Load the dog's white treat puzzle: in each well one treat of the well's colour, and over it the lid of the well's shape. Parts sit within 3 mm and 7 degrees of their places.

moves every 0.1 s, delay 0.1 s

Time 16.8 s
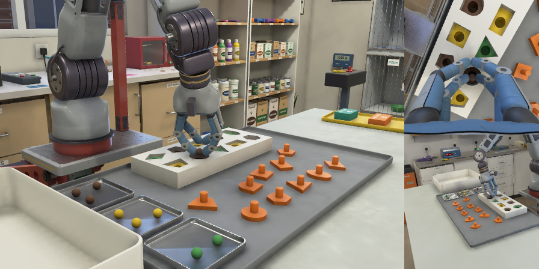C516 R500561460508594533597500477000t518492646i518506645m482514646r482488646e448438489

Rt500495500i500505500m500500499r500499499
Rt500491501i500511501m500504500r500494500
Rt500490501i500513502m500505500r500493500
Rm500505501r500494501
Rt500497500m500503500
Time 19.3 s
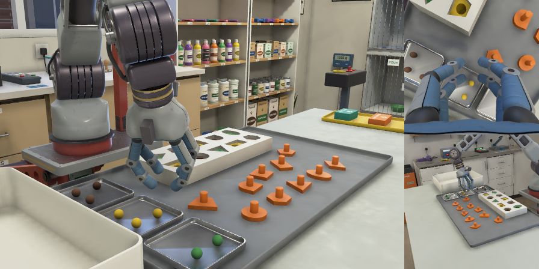C516 R484561406508594534597500477023t518481647i518520647m482519646r482481647e445455457

R499508494
R499503499
hold
hold
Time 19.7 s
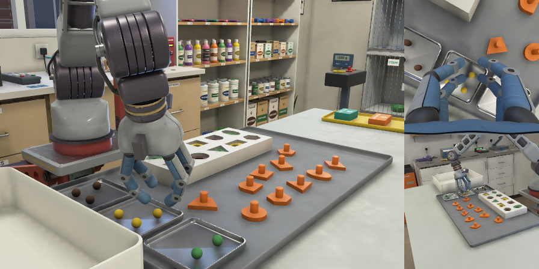C516 R483564403508594534597500477023t518481647i518520647m482519646r482481647e445456456

R500506500
R500512500
R500515500
R500512500
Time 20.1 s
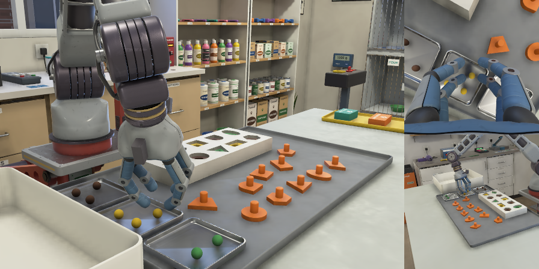C516 R483567403508594534597500477023t518481647i518520647m482519646r482481647e446458455

R500508500
hold
hold
Rt500502500i500498500m500499500r500502500
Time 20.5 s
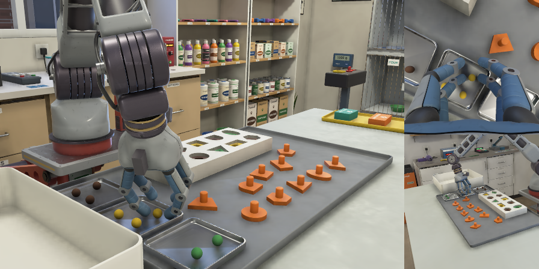C516 R483570403508594533597500477023t518481647i518520647m482519646r482481647e446458454

R500501499t500505500i500495500m500495500r500505500
R500501499501499499500
Rt500505500i500495500m500495500r500505500
Rt500505500i500495500m500495500r500505500
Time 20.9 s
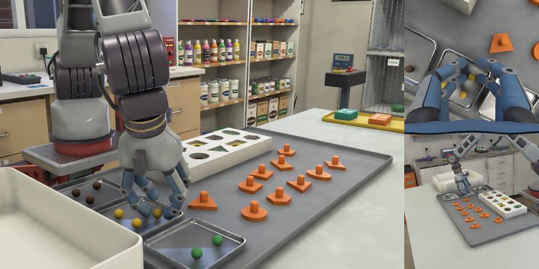C516 R483570403508594534597500477015t518485647i518516647m482516647r482484646e446459453

Rt500505500i500495500m500495500r500505500
Rt500501500i500498500m500499500r500501500
Rt500502499i500496498m500495498r500505498
R501501500500500500500
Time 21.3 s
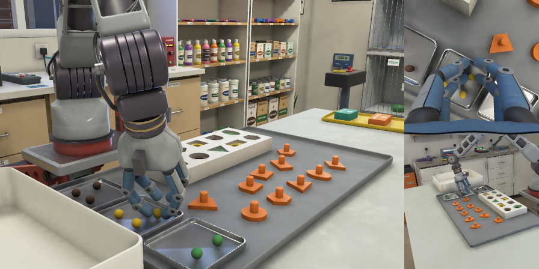C516 R483569403508594534597500478006t518489647i518511647m482514647r482486647e446459453

R501499501
R500491501
R500482504
R502476515499500500500
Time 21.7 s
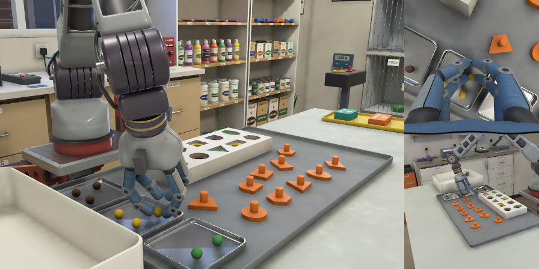C516 R483567403508594534597500478002t518491646i518509645m482513646r482486646e446457455

R504476529
R505482542
R506491551
R507496556
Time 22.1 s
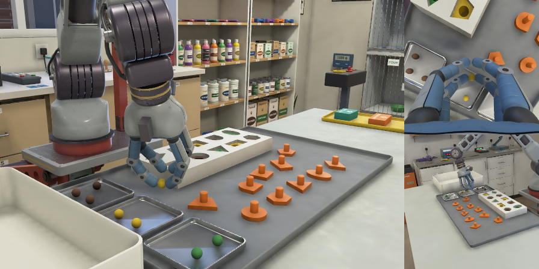C516 R485559417508594533597500478002t518491646i518509645m482513646r482486646e444447468

R508499556
R507502554
R506503549
R504506535
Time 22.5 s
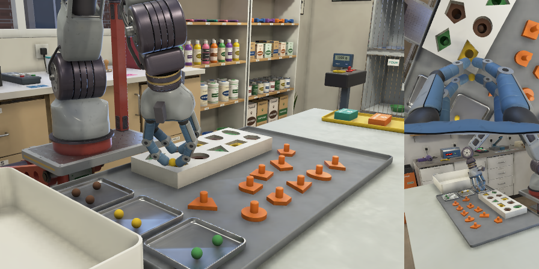C516 R488559440508594533597500478002t518491646i518508645m482513646r482486646e443440481

R502508519
R501506507
hold
hold
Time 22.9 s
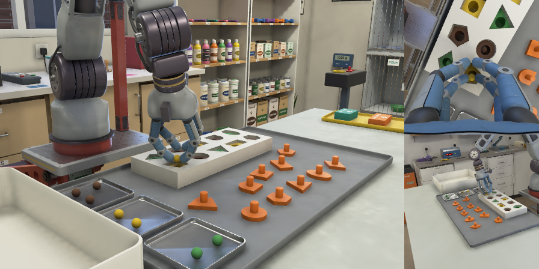C516 R489561447508594533597500478002t518491646i518508645m482513646r482486646e443439483

hold
Rt500499500i500501500m500497499r500503499
R500500499501500500500t500495500i500505501m500501499r500500499
Rt500491501i500509502m500505500r500496500
Rt500491501i500510502m500506500r500494500
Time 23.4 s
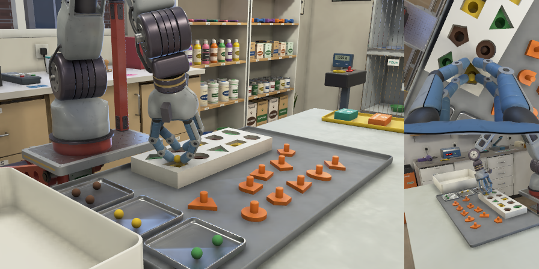C516 R489562447508594534597500478010t518486646i518512646m482515646r482485646e444439483

hold
Ri500504500
hold
hold
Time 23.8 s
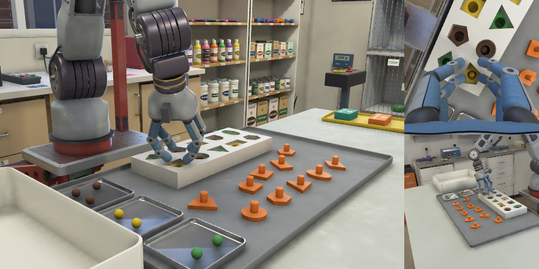C516 R489561447508594534597500478023t518481647i518519647m482519647r482480646e444439483

hold
hold
R497497499
R491494497
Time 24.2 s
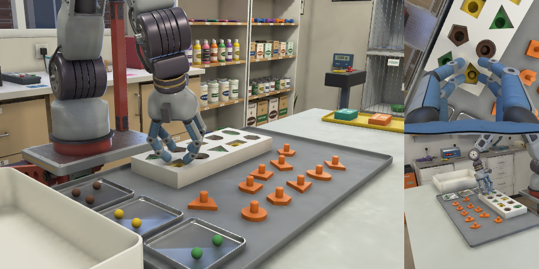C516 R488561447508594534597500478023t518481647i518519646m482520647r482480646e443439483

R479494491
R468497486
R460499483
R457499482
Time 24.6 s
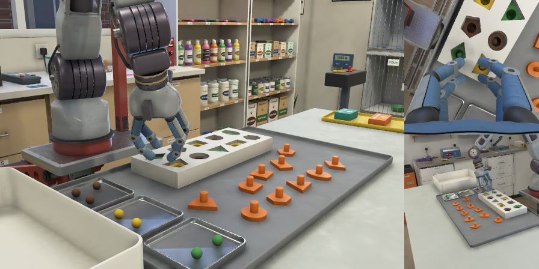C516 R476559442508594534597500477023t518481647i518519646m482520647r482480646e438438482

R456500482
R456501482
R458505483
R463508485
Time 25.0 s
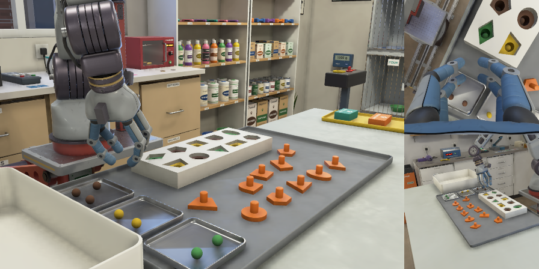C516 R458560434509594534597499477023t518481647i518519646m482520647r482480646e431438479

R476511490
R488511495499500501500
R496508498
hold
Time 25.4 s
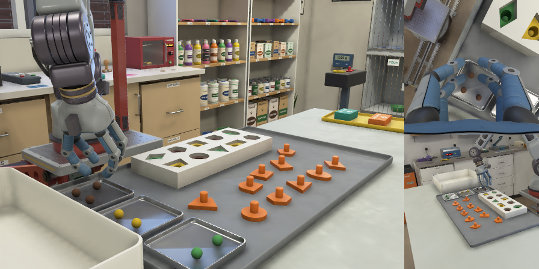C516 R451564431508594534597500477023t518481647i518519646m482520647r482480646e429439475

R500500500
hold
R500501500
R501506500
R501511500
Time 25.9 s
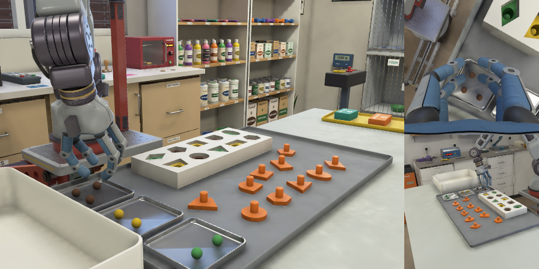C516 R451565431508594533597500477023t518481647i518519646m482520647r482480646e429440475

R500513500
R500512500
R500508500
hold
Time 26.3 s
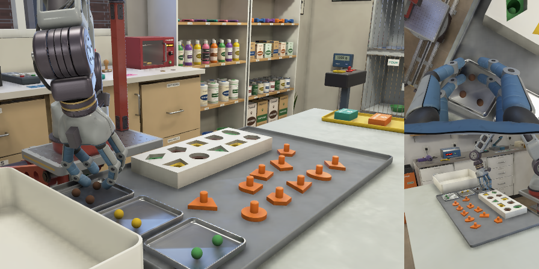C516 R452570431508594534597500477023t518481647i518519646m482520646r482480646e430441472

hold
hold
hold
R500500499t500503500i500497500m500497500r500503500
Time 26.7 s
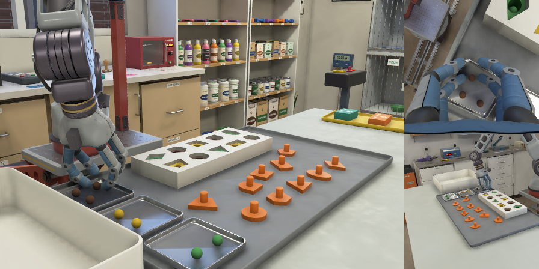C516 R451570431508594533597500477023t518481647i518519646m482520646r482480646e430441472

Rt500505500i500495500m500495500r500504500
Rt500505500r500504500
Rt500505500i500495500m500495500r500504500
Rt500505500i500495500m500495500r500504500
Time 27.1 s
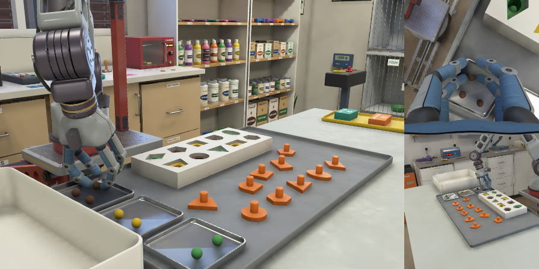C516 R451570431508594533597500477013t518486647i518515646m482515646r482484646e430441472

Rt500505500i500495500m500495500r500504500
Rt500503500m500499500r500502500
Rt500502499i500496498m500495498r500505498
hold
R500499500t500503499i500496499m500493498r500507498
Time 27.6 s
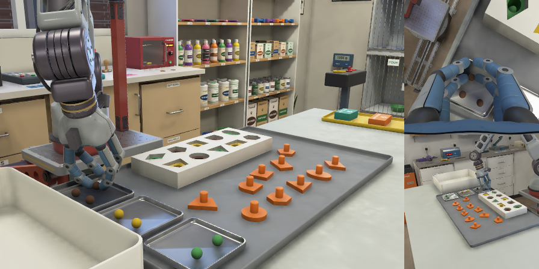C516 R451570431508594533597500477002t518491646i518509646m482513647r482486647e430441472

R500492500
R502483502i500498500
R509476510
R518476519t500498501i500502501m500497500r500504500
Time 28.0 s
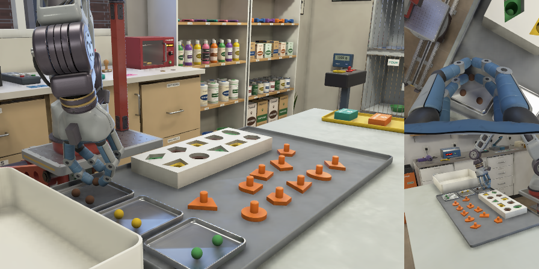C516 R452565432508594533597500477000t518493646i518507645m482512647r482486647e429439477

R527482530m500496500r500505500
R533491536r500506499
R537497540m500494498r500507498
R537499540r500507498
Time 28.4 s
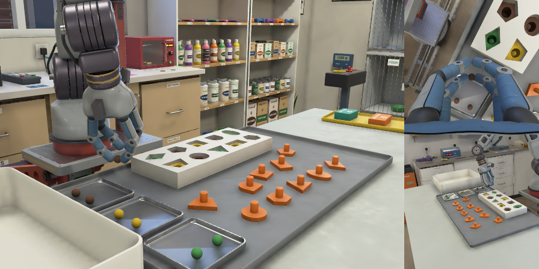C516 R464559444507594533597500477002t518491647i518509646m482513648r482487648e432435488

R537499540m500493497r500508498
R536500539m500492497
R535501538i500501500r500509497
R532503535m500491497
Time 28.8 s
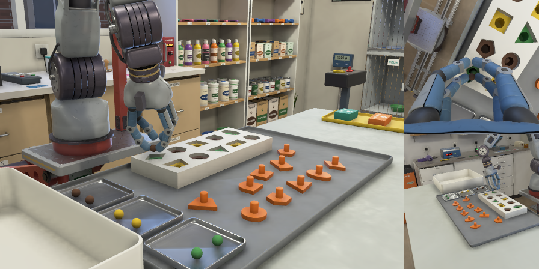C516 R479559461507594533597500478002t518491647i518509646m482513648r482487648e436433496

R523506525m500491496r500510496
R513508513m500490496
R504506504r500511496
R501502501m500489495r500511495
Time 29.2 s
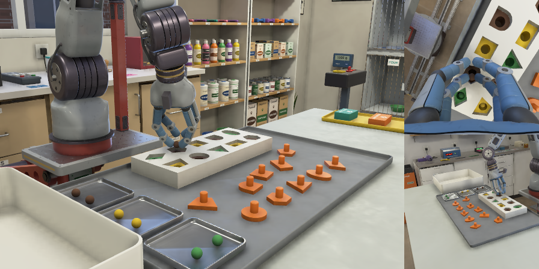C516 R487561470507594533597500478003t518491647i518510646m482513648r482488648e439433497

Rm500488495
Rr500512495
Rt500498500i500502500m500489495r500510495
Rt500494500i500505500m500493495r500507495
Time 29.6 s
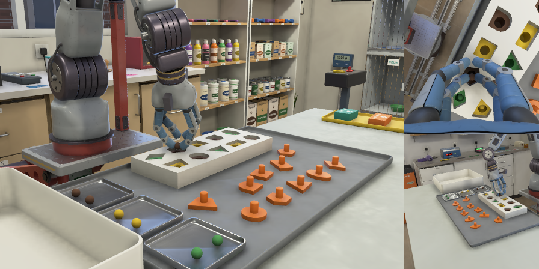C516 R488561470508594533597500477003t518490647i518510646m482513647r482488648e439433497

R500501501501501500500t500491500i500508500m500497495r500502495
Rt500492500i500508501m500500496r500500496
R499500500500500500500i500506500m500500497r500499497
Rm500501498r500498498
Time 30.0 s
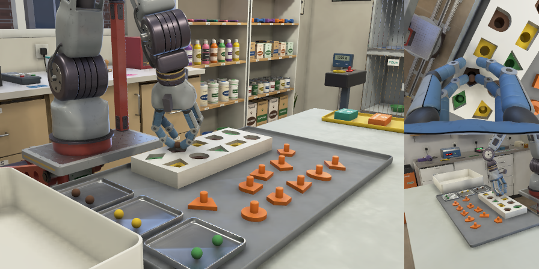C516 R487562470508594534597500477021t518481647i518518647m482514644r482486644e439434496

R500500500m500502500r500498500
Ri500501500m500503501r500497501
Rm500504503r500496503
R500499500m500504503
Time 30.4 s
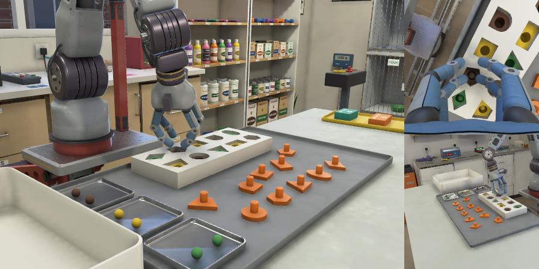C516 R487562470508594534597500477022t518481647i518519646m482517644r482483644e439434497

hold
Rr500499501
hold
hold
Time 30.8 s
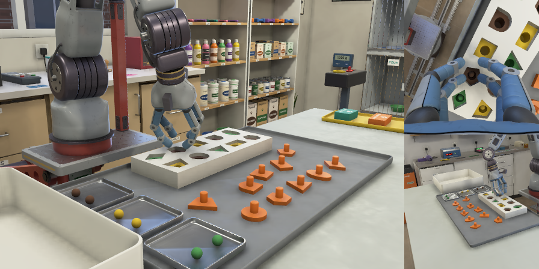C516 R487561470508594534597500477023t518481647i518519646m482519647r482481646e439433497

hold
R501497495
R502494488
R505495474
R508497462
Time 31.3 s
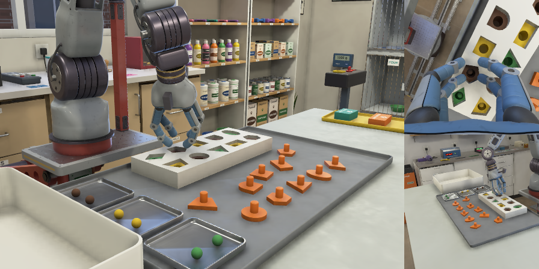C516 R488560467508594534597500477023t518481647i518519646m482519647r482480646e440434495

R511499453
R511500450
R511501449
R511500449
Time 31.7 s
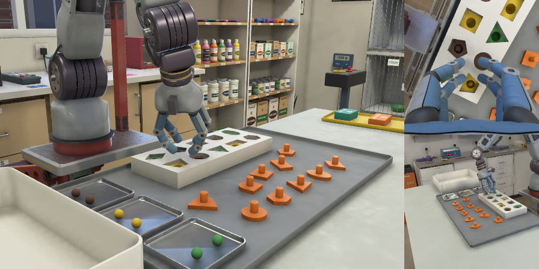C516 R492559448508594534597500477023t518481647i518519646m482519647r482480646e445440482

R511500449
R511501449
R511501449
R511501449
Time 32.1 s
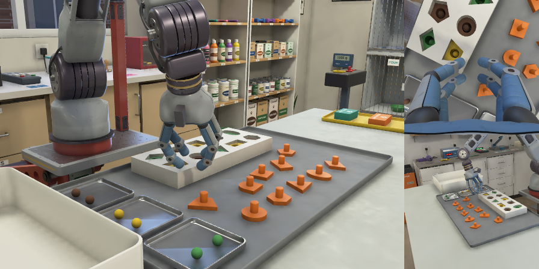C516 R497559426508594534597500477023t518481647i518519646m482519647r482480646e450449469

R511500448
R511501449
R511501449
R511501450
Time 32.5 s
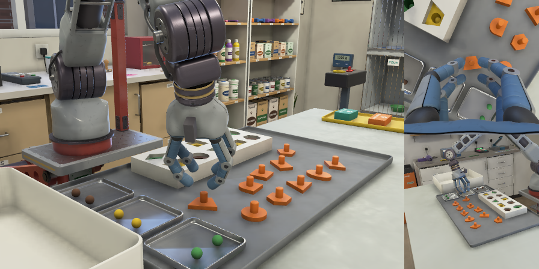C516 R501559405508594534597500477023t518481647i518519646m482519647r482480646e454461455

R511504452
R509508456
R506511470
R504512484
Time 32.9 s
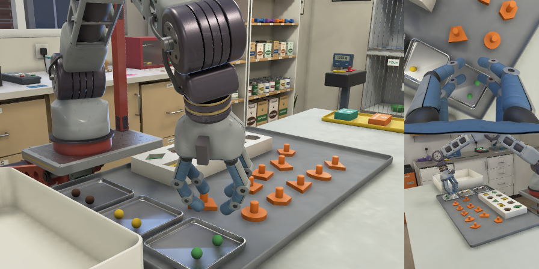C516 R505561386508594534597500477023t518481647i518519646m482519647r482480646e458476443

R502508495
hold
hold
R500500500
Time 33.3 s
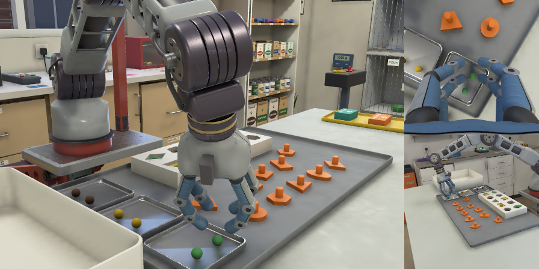C516 R506564383508594534597500477023t518481647i518519646m482519647r482480646e459478442

R500501500
R501505498
R501510497
R501514498
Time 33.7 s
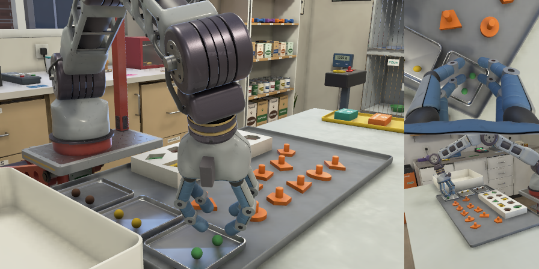C516 R506566383508594534597500477023t518481647i518519646m482519647r482480646e459480441

R500513499
R500508500
hold
hold
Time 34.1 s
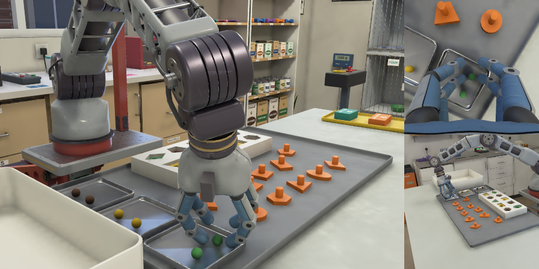C516 R506569382508594534597500477023t518481647i518519646m482519646r482481646e459481440

Rt500504500i500497500m500497500r500503500
R500500501t500505500i500496500m500495500r500504500
Rt500505500i500496500r500504500
Rt500505500i500495500m500495500r500504500
Rt500505500i500496500m500495500r500504500
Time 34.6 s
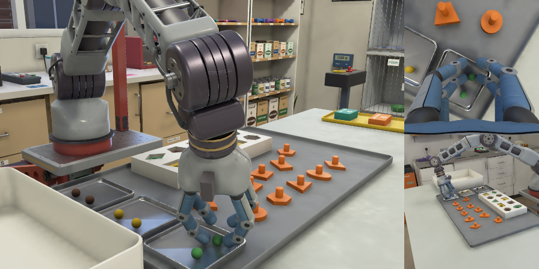C516 R506569383508594534597500477013t518487647i518515646m482515646r482484646e459481441

Ri500495500m500495500r500504500
Rt500501500i500498500m500499500r500501500
Rt500503498i500496498m500495498r500505498
hold
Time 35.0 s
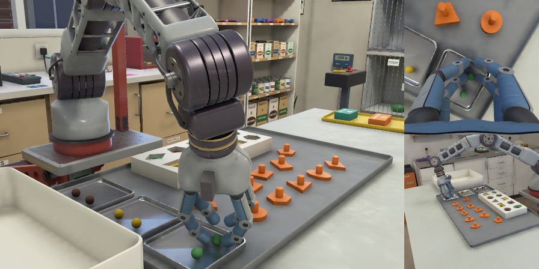C516 R506569383508594534597500477005t518490646i518511646m482513647r482486647e459481441

R500499500t500504499i500496499m500494498r500506498
R500492501t500502500m500494498
R501483504
R501477515
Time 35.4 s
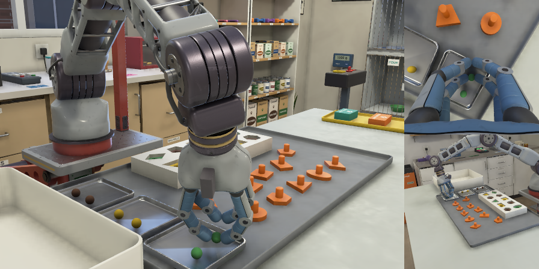C516 R506566383508594534597500477000t518493645i518508645m482513647r482486646e459479442

R502477528
R502483541
R502492550500500500500
R502497555
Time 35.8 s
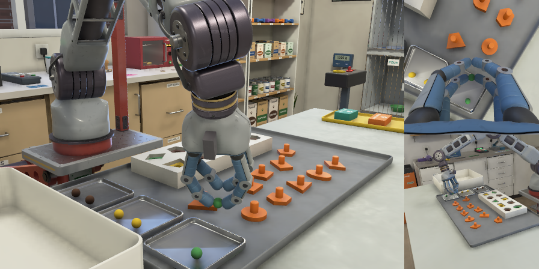C516 R507559399508594533597500477000t518493645i518508645m482513647r482486646e457465453

R503499555
R503499555
R502499555
R503499555
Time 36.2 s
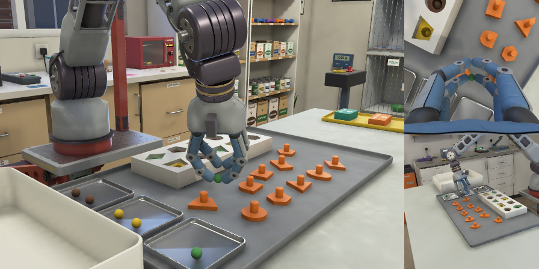C516 R508559422508594533597500477000t518493645i518508645m482512647r482486646e456452467

R503500554
R503500554
R502500555
R503500555
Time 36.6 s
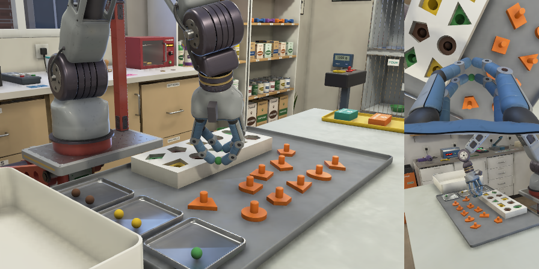C516 R510559445508594533597500477000t518493645i518508645m482512647r482486646e454444480

R502499554
R503501552
R502502548
R502506533
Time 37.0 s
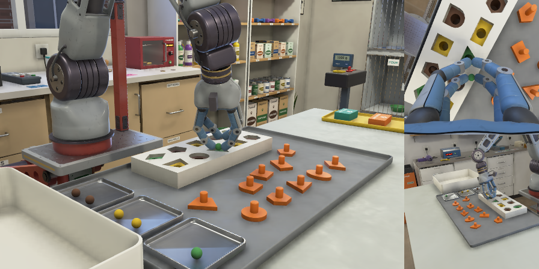C516 R511560467508594533597500477000t518493645i518508645m482512647r482486646e452439492

R500507518
R500506506
hold
R501500500
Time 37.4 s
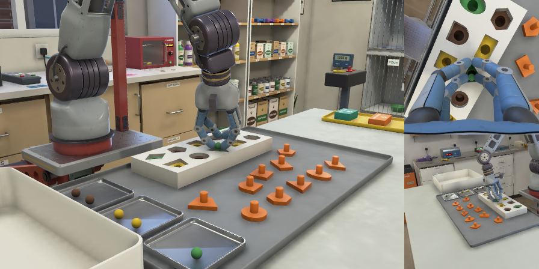C516 R511562471508594534597500477000t518493645i518508645m482512647r482486646e452438493

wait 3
R500499500t500499500i500500499m500496499r500505499
Rt500494500i500505500m500500499r500500499
Rt500489501i500510501m500505500r500496500
Rt500489501i500511502m500506500r500494500
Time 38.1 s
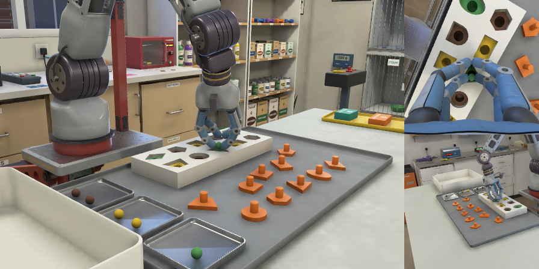C516 R511562472508594534597500477004t518490646i518510645m482513647r482486646e452438493

Rm500507500
Rm500504500
Rr500499500
hold
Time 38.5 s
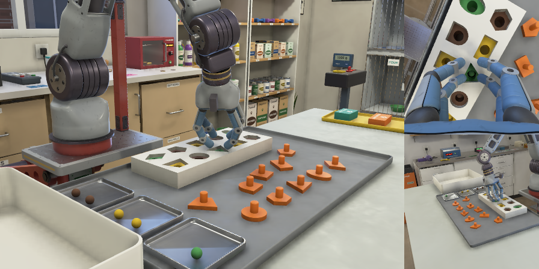C516 R511562472508594534597500477022t518481647i518519647m482520646r482480647e452438493

R499499499
R497496496
R494494490
R486495477
